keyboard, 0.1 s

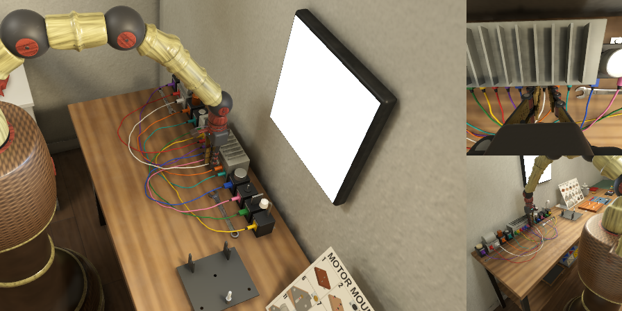R 70 1234 1098, -1 100 0, 44 0 -90, 16. Base. Camera 1290, 9 73 67, 99 -12 0

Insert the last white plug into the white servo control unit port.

> a5 f3 s2 z10
